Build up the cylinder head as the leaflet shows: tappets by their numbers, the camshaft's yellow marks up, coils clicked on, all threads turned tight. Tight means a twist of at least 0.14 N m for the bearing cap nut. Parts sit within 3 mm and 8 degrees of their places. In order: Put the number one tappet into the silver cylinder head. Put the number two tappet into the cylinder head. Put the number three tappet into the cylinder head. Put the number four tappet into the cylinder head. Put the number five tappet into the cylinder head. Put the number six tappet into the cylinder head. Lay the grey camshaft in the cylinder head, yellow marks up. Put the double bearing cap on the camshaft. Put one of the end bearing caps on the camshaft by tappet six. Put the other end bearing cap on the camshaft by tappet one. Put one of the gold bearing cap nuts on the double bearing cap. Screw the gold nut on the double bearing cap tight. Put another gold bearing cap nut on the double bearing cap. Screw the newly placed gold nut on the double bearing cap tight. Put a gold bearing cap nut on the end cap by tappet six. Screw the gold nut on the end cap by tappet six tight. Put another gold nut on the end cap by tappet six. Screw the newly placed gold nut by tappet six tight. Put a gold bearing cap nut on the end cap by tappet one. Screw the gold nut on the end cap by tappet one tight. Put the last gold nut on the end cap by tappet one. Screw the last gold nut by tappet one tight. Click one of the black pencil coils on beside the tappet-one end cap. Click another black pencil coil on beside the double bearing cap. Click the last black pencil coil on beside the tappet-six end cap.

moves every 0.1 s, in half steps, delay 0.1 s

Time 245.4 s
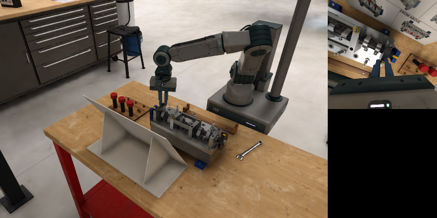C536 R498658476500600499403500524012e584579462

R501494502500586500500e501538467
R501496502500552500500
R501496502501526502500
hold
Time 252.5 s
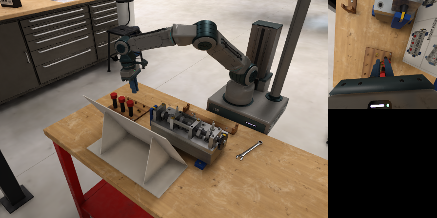C536 R464657503515599494465499406012e540583489

R523488472499426498500e525486486
R523490469499426498500e527480492
R522490470500426500500e530478495
R522490470500426500500
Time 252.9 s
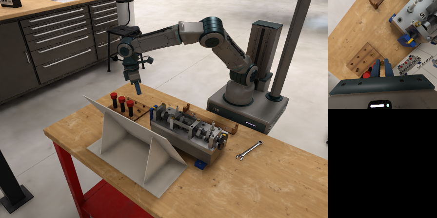C536 R470655496516599504528499404012e546579487

R522488470502426499500
R520488472500426500500
R522490470500426500500
R522488470500426500500
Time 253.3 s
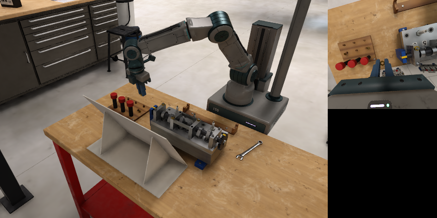C536 R475652490511599512575500434012e552574487

R521488469500426500500
R518490469500426500500e534478505
R519490470500426500500
R522490467500426500500
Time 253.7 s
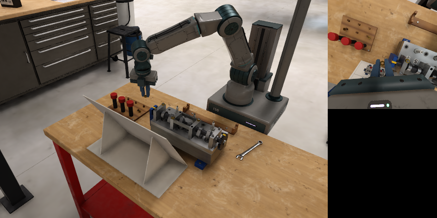C536 R479650483502599516599500484012e560568489

R521488469500426500500
R519488467500426500500
R521490466500426500500
R521490466500426500500
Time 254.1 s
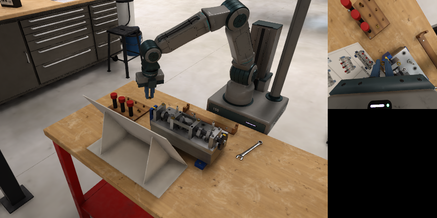C536 R484648476493599515592500540012e566563493

R521490466500426500500
R521494466500426500500
R519502470500430500500
R513520478499452498500e507496502
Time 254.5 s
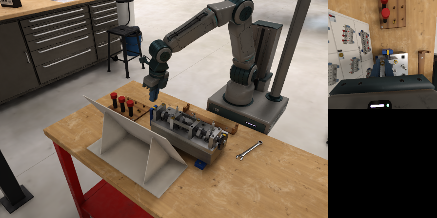C536 R488646468485598509556501583012e571559498

R506532489499474498500
R503526495500490500500
hold
R500500500500500500500
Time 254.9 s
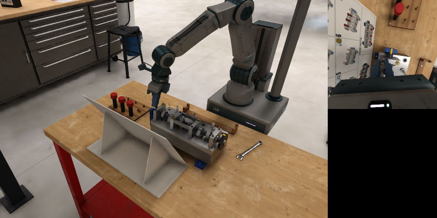C536 R490651466484599506540501592012e571559498

hold
R500500500
hold
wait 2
R500508500
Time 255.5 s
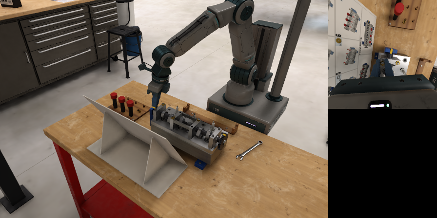C536 R490651466484599506540501592012e571559498

R501516502
R501518502
R500514500
R500514500
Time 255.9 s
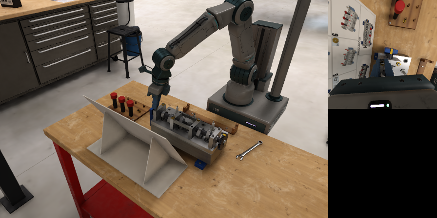C536 R490654466484599506540500591012e571559497

R500514500
hold
hold
R501504502500514500500
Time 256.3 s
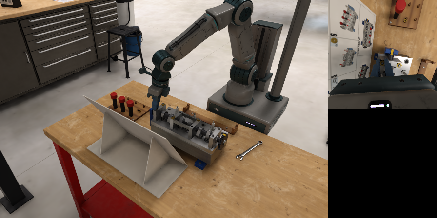C536 R489655466484599506540501591012e570560496

R501502502500530500500
R503502503502544499500
R503502503500552500500
R503502503500556500500
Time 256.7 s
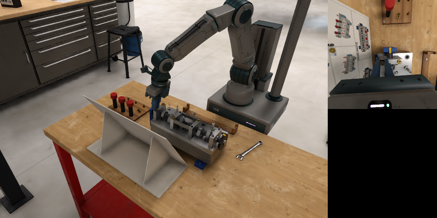C536 R490655466486599510561501579012e570560494

R504502502500558500500
R504502502500558500500
R504502502500558500500
R503502500500558500500
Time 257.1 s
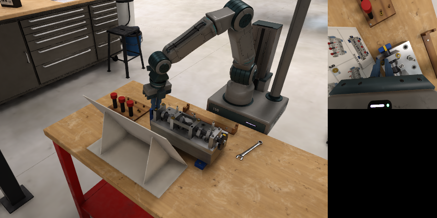C536 R490655467492599514589501546012e569563490

R503502500500554500500
R503502500500540500500e498512480
R503502500500524500511
R503502500500512500500
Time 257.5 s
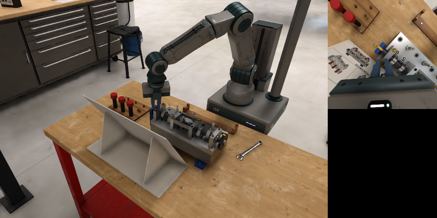C536 R490656467497599516599500514012e569565486

hold
R500498500
hold
hold
